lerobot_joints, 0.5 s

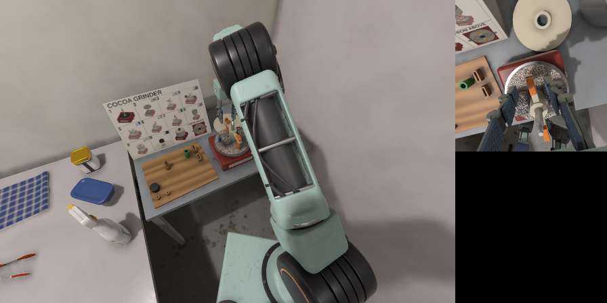R joints -37 51 -24 70 21 62 -23, 593 252 201, 0 1 -100, 57 -82 -1, 49. Torso joints 333. Base. Camera -8 147 768, 58 10 -81, 17 -99 0
{"j1.pos": -37.3, "j2.pos": 51.5, "j3.pos": -23.8, "j4.pos": 70.5, "j5.pos": 21.3, "j6.pos": 62.2, "j7.pos": -23.2, "grip.pos": 36, "t1.pos": 333.5, "forward.pos": 0.0, "left.pos": 0.0, "turn_left.pos": 0.0}

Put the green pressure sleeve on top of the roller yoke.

{"j1.pos": -49.0, "j2.pos": 49.2, "j3.pos": -28.2, "j4.pos": 71.8, "j5.pos": 23.3, "j6.pos": 64.3, "j7.pos": -2.3, "grip.pos": 36, "t1.pos": 333.2, "forward.pos": 0.0, "left.pos": 0.0, "turn_left.pos": 0.0}
